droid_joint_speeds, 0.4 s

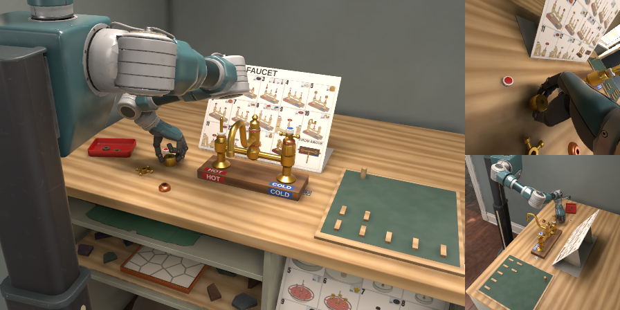R joints 72 14 -107 90 47 -97 139, 511 -12 885, -1 0 -100, 60 -80 0, 34, tips 15 21 125, 24 71 125, 6 69 126, -10 40 66, -21 39 60. Torso joints 806. Base. Camera -636 -498 1512, 87 22 -45, 25 -97 2

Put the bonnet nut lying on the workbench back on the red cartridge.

[0.03, 0.01, 0.02, 0.03, 0.02, -0.03, -0.01, 0.83, 0.002, 0.031, -0.005, -0.002, -0.017, -0.002, 0.000, -0.006, -0.003, 0.002, 0.000, -0.011, 0.002, 0.004, -0.013, 0.000, 0.000, 0.000, 0.000]
